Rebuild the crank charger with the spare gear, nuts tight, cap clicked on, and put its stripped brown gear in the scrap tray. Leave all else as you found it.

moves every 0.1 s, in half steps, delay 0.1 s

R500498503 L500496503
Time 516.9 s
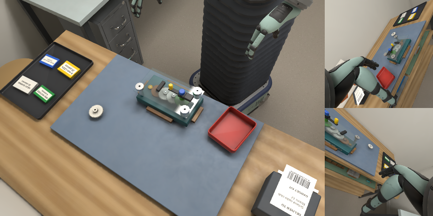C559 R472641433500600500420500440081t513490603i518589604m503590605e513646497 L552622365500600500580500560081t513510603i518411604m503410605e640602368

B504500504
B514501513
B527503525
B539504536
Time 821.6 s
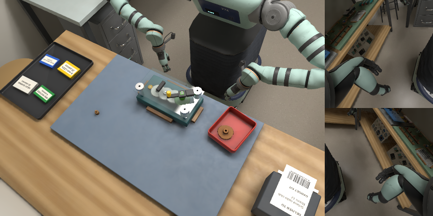C559 R481753462523591535497536407040t513513605i518566606m504565605e420681517 L559754412523590536583463541040t513487605i518435605m503435605e634681381

R501496501 L501496501
R501482501e506494503 L501482501e503494508
R500466500499500501500e513480512 L500466500499500501500e508480518
R500452500e518468516 L500452500e508466521
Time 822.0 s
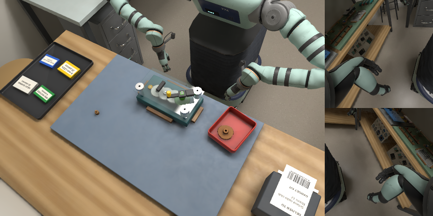C559 R481749461523591534497536407040t513513605i518566606m504565605e421678519 L559750412523591535583463541040t513487605i518435605m503435605e636678383

R503444503e516462515 L500444503499500501500e506460520
R501450501e516462512 L501450501e505462518
R500458500e515464511 L500458500e503466517
R501464501e514468508 L501464501e501468517
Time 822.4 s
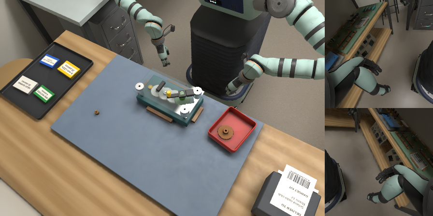C559 R481739462522591534497536407040t513513605i518566606m504565605e424669523 L559740412522591535584464541040t513487605i518435605m503435605e638669387

R501466501e514468508 L501466501e499470516
R501466501e516470509 L500466503501500499500e499470516
R500472503e517472508 L500470503e498474517
R500484503501500499500e519480506 L501484501e499482518
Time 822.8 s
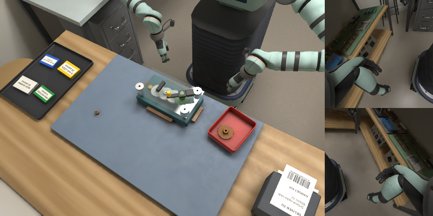C559 R481732462523591534497536407040t513513605i518566606m504565605e428661525 L559732412523591536584463541040t513487605i518435605m503435605e638661391

R501496501e511498502 L503498503501500499500e498496511
hold
R500500500
hold
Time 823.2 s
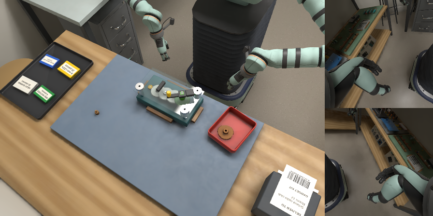C559 R481731462523591535498537407040t513513605i518566606m504565605e429661526 L559732412523590536583462540040t513487605i518435605m503435605e638661392

hold
hold
hold
hold
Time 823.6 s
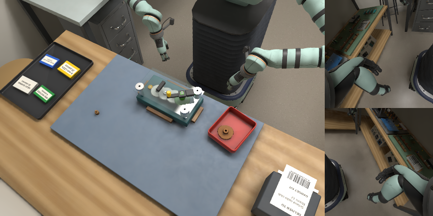C559 R481731462523591535497537407040t513513605i518566606m504565605e429661526 L559732412523590536583462540040t513487605i518435605m503435605e638661392

hold
hold
hold
hold
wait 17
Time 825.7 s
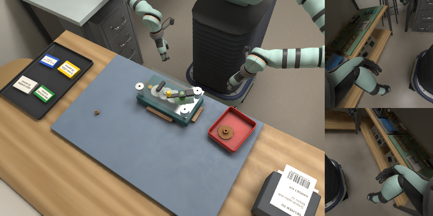C559 R481731462523591535497537407040t513513605i518566606m504565605e429661526 L559732412523590536583462540040t513487605i518435605m503435605e638661392

hold
hold
hold
hold
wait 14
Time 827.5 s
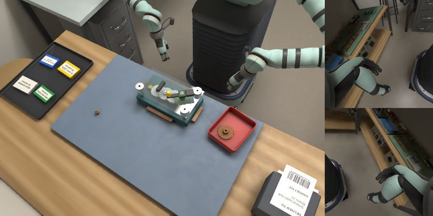C559 R481731462523591535497537407040t513513605i518566606m504565605e429661526 L559732412523590536583462540040t513487605i518435605m503435605e638661392

hold
hold
hold
hold
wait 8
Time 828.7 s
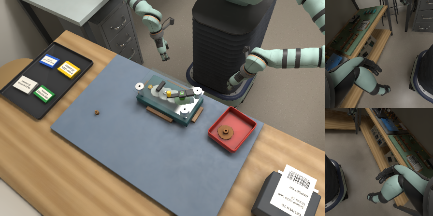C559 R481731462523591535497537407040t513513605i518566606m504565605e429661526 L559732412523590536583462540040t513487605i518435605m503435605e638661392

hold
hold
hold
hold
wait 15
